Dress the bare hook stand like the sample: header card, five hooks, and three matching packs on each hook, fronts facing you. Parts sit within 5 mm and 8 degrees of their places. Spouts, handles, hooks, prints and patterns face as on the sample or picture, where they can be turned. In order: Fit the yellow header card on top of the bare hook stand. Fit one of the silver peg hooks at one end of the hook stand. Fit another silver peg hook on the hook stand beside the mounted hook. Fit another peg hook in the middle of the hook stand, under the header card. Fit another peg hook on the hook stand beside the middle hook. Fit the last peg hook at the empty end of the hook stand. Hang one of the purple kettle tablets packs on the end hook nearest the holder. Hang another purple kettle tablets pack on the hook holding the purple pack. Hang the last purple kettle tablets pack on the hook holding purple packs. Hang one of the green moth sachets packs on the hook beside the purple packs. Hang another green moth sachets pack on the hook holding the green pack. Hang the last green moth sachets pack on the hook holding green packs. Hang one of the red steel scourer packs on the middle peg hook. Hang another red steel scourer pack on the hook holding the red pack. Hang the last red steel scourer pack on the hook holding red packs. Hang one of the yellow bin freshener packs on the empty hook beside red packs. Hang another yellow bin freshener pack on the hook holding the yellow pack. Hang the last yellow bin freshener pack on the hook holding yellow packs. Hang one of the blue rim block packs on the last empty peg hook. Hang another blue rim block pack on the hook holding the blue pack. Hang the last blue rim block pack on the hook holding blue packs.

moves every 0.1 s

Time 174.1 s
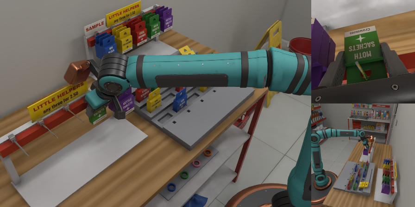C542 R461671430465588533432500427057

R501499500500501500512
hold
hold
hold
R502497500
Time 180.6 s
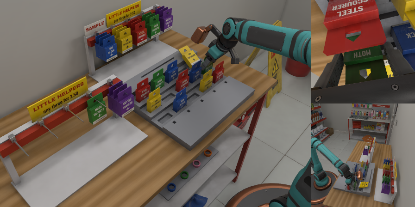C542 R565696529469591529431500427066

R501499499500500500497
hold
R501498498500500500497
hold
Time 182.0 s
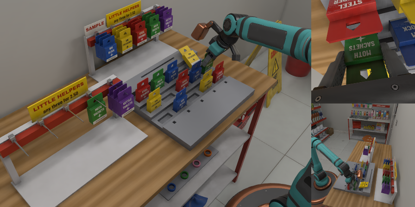C542 R565690529470591529431500427057

R499442497
R497438494
R492442486
R485452477
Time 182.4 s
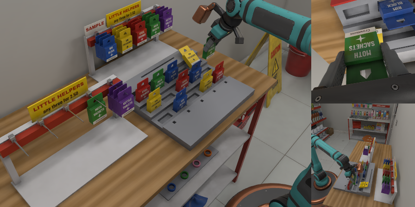C542 R564670527470591529431500427057

R477467464
R470480454
R467492447
R464499445
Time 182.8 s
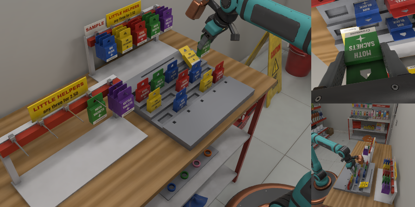C542 R554662513470591529431500427057

R463502444
R463503444
R463503444
R462503444499500500500
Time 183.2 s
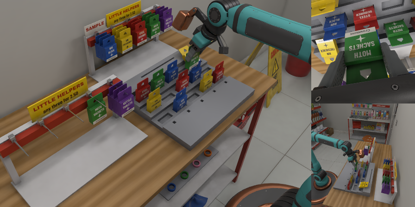C542 R541663493470591529431501427057

R461503445
R461503446
R460504446
R460504446
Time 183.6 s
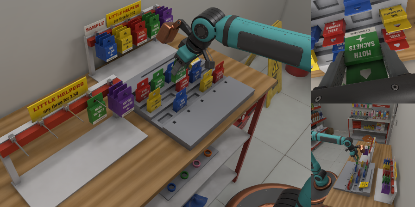C542 R527664474471591529431501428057

R458504447
R458503448
R457503449
R456503449499500500500
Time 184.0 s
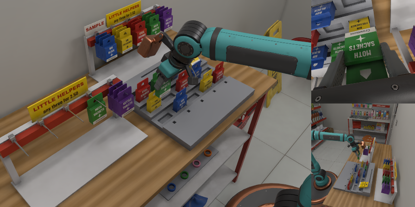C542 R513666455470591529431501428057

R455504450
R454504451
R452504452
R452503454
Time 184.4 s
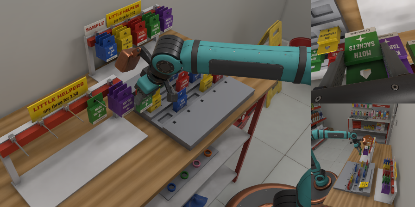C542 R497667438471591529431501428057

R453504457499499500500
R456503461
R462502467
R468502474499500500500
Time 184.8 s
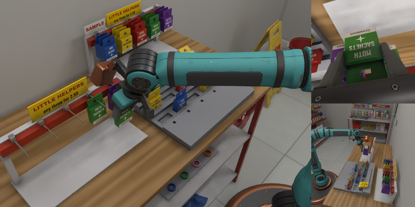C542 R481669423471591528431501427057

R477501482
R484500488
R492499493
hold
